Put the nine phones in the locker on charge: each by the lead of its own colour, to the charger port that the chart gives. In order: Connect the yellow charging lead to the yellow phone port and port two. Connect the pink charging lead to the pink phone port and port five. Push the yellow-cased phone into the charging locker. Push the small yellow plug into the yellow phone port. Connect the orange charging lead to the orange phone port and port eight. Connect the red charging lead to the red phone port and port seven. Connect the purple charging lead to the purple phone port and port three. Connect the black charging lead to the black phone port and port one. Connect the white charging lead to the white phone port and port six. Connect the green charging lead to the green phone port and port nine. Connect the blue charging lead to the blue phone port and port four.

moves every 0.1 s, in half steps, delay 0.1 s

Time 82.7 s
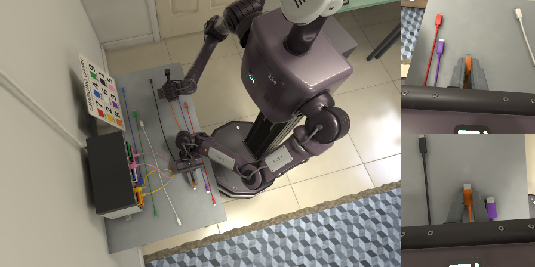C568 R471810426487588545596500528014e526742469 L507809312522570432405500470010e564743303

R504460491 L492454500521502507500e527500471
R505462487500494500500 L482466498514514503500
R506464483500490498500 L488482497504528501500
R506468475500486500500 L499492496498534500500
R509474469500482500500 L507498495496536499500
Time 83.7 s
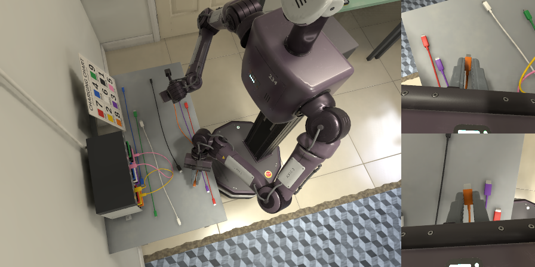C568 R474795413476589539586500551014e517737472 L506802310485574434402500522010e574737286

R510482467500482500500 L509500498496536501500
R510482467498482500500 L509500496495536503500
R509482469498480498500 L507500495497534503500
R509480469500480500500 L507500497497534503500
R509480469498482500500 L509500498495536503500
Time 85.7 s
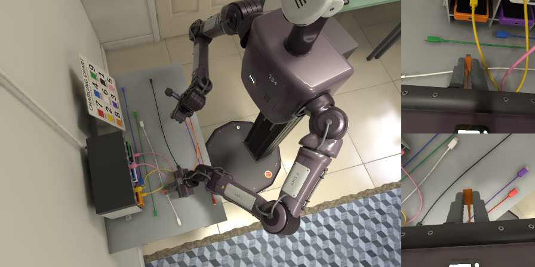C568 R481777378460591513530500595014e509741459 L470806301427564479472500596010e567713270

R506490485500490500500 L437496481e466506523
R505492489500492500500 L450498486
R504494491500494500500 L460496489
R505496495 L479498493
hold
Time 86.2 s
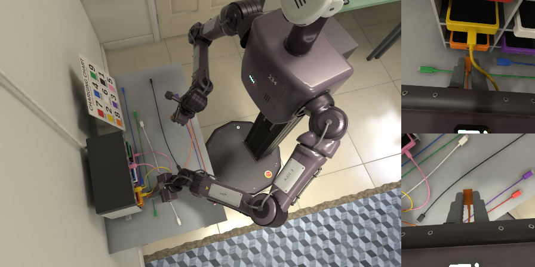C568 R482775375459591510523500597014e509742457 L458806297427564478472500596010e561715274

R502498500
hold
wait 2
L500498500
hold
hold
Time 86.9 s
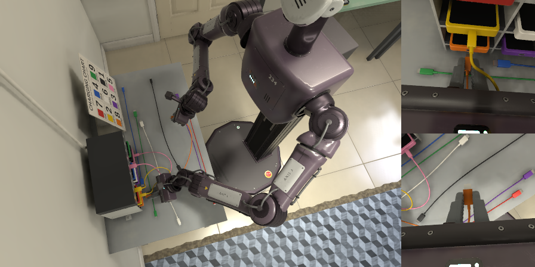C568 R482775375459591510523500597014e509742457 L457806297427564478472500596010e561715275

hold
L496496501
L492494500
R502500502 L490496498
L488498497
L486496497
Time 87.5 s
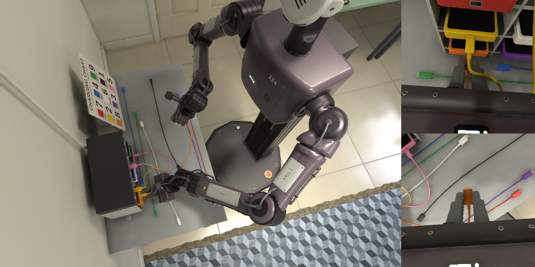C568 R482775375459591510523500597014e509742457 L455805296427565478472500596010e560715276

L483496494
L479496493
L479496493
L479496493
hold
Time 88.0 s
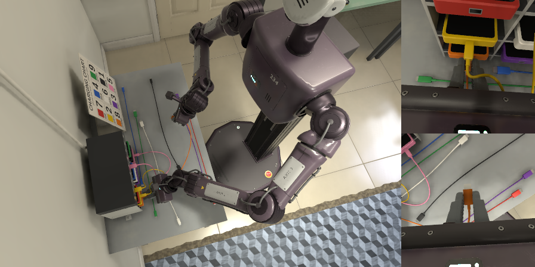C568 R482775375459591510523500597014e509742457 L454805296428566479472500596010e559715277

hold
L494496499
L500498500499500504511
L502498500
hold
hold
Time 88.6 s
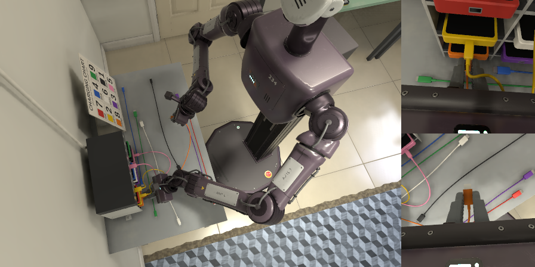C568 R482775375459591510524500597014e509742457 L454805296427565478472500596010e559716276

hold
hold
hold
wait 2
R498490489500492502500 L521484507e507486487
R493480476500484502500 L542470512e518478473
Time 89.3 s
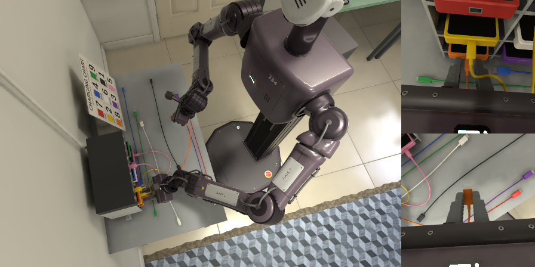C568 R482774374458590509521500598014e509742457 L455804296427564478472500596021e560714275

R491472469500480502500 L563472519e532482468
R491470467500478502500 L581482523e540484468
R488470464500478502500 L593490525e541488473
R484472463500478502500 L598494529e540490476
R480474463499478504500 L600498529e536492479
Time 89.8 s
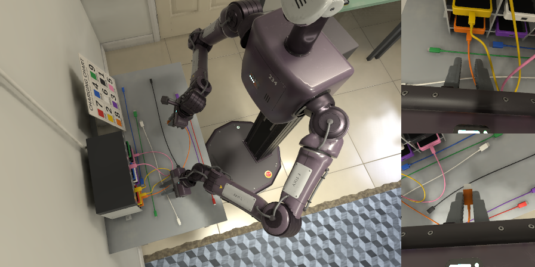C568 R478767364456590500501500600014e509745449 L477799303427564478472500596021e571710266

R476478462499478504500 L600496527
R466480459500476502500 L603496526500498500500e544508488
R460484458500476502500 L602494519500494498500e560522491
R458490460499480504500 L595490499501484496500e565526494
R453492463499482504500 L579486477502474492500e557512493
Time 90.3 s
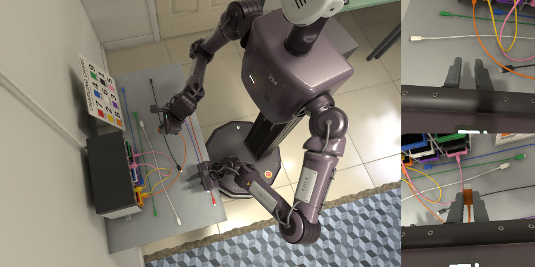C568 R468762353455589491480500598014e511749439 L504798308429566475466500594021e585712263

R450496468500486502500 L552484463504468491500e547502492
R451500474500490502500 L526482457504466491500
R451502481 L510482455504466491500
R454502485 L502482455506466491500
R461502489 L501484459506470493500
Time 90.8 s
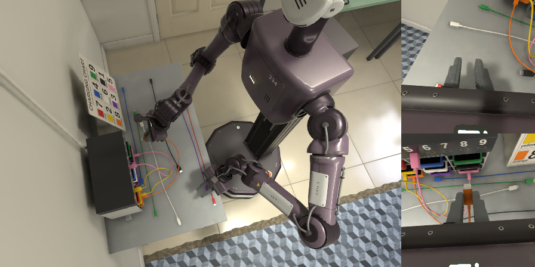C568 R454763345455588487472500596014e511750429 L512793296446574459439499579021e599714262

R467504492 L500484463504474493500
R471504493 L497484467506476493500
R475506494 L498484463505476495500
R478508497 L499484461505474495500
R480508497 L498484465505474495500
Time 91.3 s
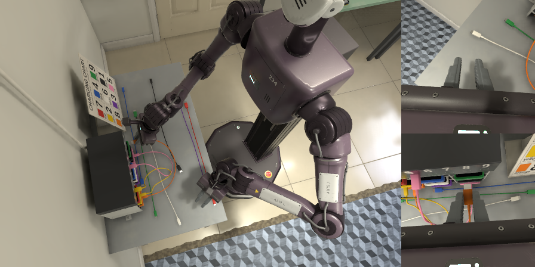C568 R446765343455588487472500596014e511750424 L511789286462579452422500562021e612730274

R480510497 L499486467505478495500
R486508497 L499490477503484497500
L500494490
hold
hold
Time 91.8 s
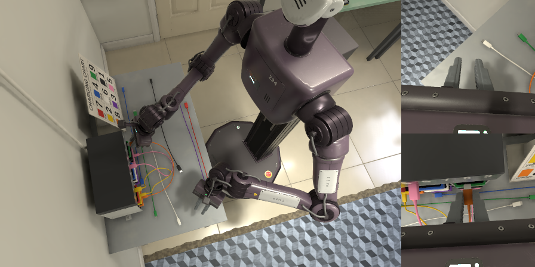C568 R443766342455588487472500596014e510750422 L511788280470581450415500552021e614739283

hold
hold
hold
R499498504 L501500504
hold
hold
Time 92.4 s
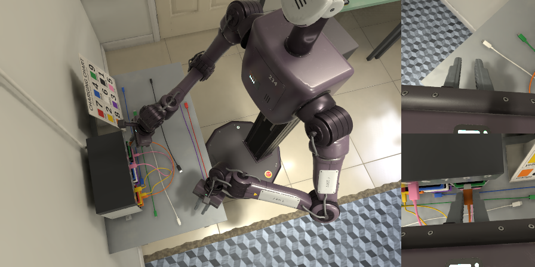C568 R443766342455588487472500596014e510750422 L511788281470581450415500552021e614738282

hold
R498500502500498500500
R493500503
R492500500
R488498499
R484498498
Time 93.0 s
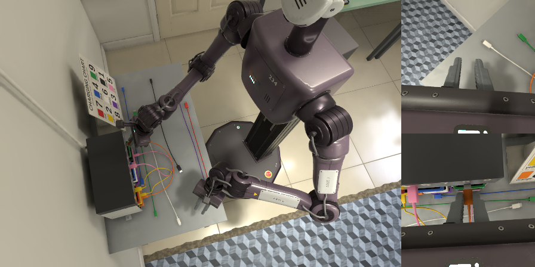C568 R441767342455588487471500596014e510749421 L511788281470581450415500552021e614738282

R479498495
R476500497 L500498502
R476500497
hold
R484500498497500503500
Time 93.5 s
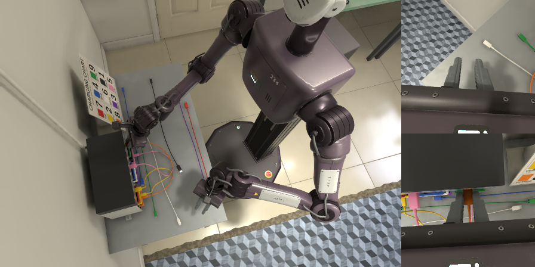C568 R439767341456589488471499596014e510749418 L512787281470581450415500552021e613738283

hold
hold
R494500501
R501500504497500503510
R501500504497500503507
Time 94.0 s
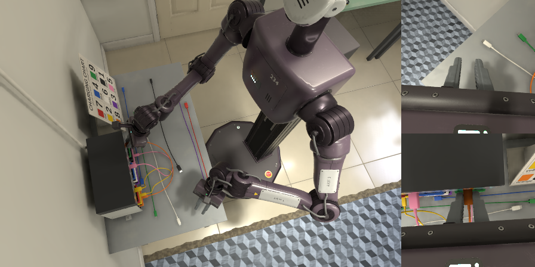C568 R439767341456589487471500596014e510749419 L511788281470581450415500552021e613738283

hold
hold
R502498502
R503498503500500500500
hold
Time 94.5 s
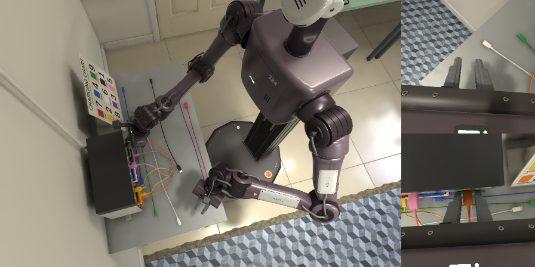C568 R439767341455588486471500596021e510749420 L511787281470581450415500552021e613738282

hold
hold
R519480506 L508504508502490500500
R540466513500500502500 L515510514502478500500
R565472521498500508500 L522514519502470498500
R584484527497500512500 L524516522502468498500
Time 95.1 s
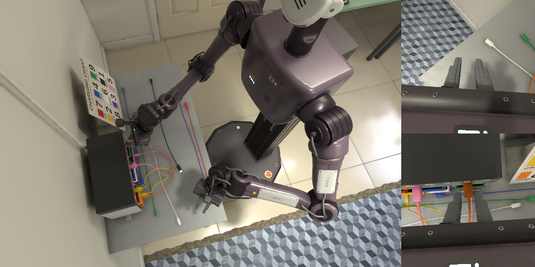C568 R445762343454588486471500596021e510750426 L513789282475582448410500543021e612740284

R594490530494502515500 L523516524504468499500
R595496532494502515500 L522516521504468499500e485522529
R594506538497508514500 L524518520504466499500
R586514544498516510500 L524516520504466499500
R562522551499526504500 L524518520504466499500
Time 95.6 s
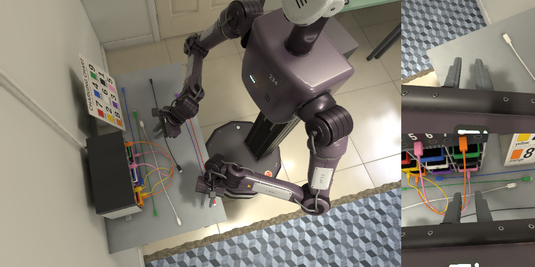C568 R471761352442580485475500597021e498739448 L520794288493584446401500512021e609745290

R539528554500534500500 L524520520504468499500
R525532551500536498500 L526524520504468501500
R520532548501536496500 L524528520504468501500
R518532547499536494500 L523532518502470500500
R516532547499536494500 L519532517502476500500
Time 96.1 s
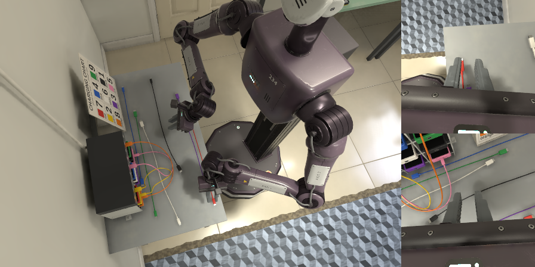C568 R480770366441580504507500600021e494734452 L526801293510586450402500481021e607748296

R516532549501536496500 L512520509502486500500
R516532549501536496500
R516532547499536496500
R518532547499536496500
R518530547498536498500
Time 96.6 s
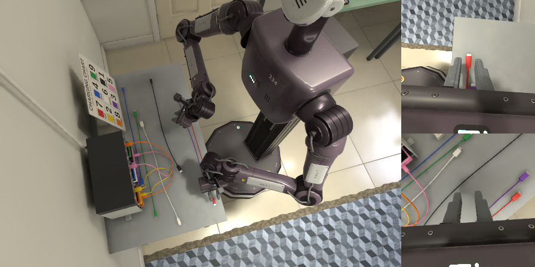C568 R484779379449583523540500591021e497735455 L528805295514587452404500472021e607749297

R516530547497536497500
R516532547497534497500
R518532547497534495500
R518532547497536495500
R516532547498536498500
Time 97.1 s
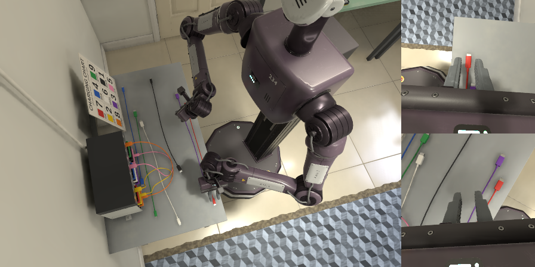C568 R488788392462586536569500573021e502736461 L528805295514587452404500472021e607749297

R516536547498536500500
R516538547496534499500
R518542547497534497500
R518544547497534497500
R515542540496532499500
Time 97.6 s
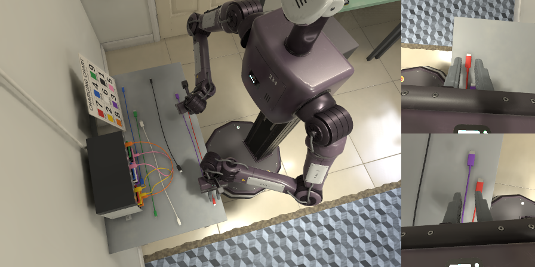C568 R492799405478587544589500545021e510737467 L528805295514587452404500472021e607749297

R513538534496526499500
R508522518498514500500
hold
R500498500
hold
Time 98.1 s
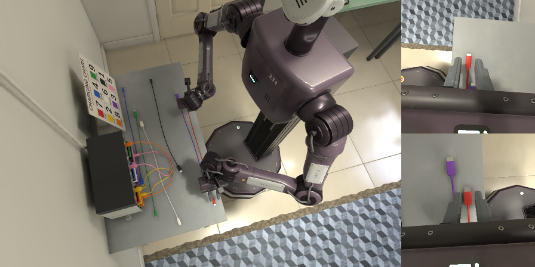C568 R494806411486588545595500531021e514738468 L528805295514587452404500472021e607749297

hold
hold
R502498498
R503498497 L502500498
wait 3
R502510500500502500500 L502504500490498498500
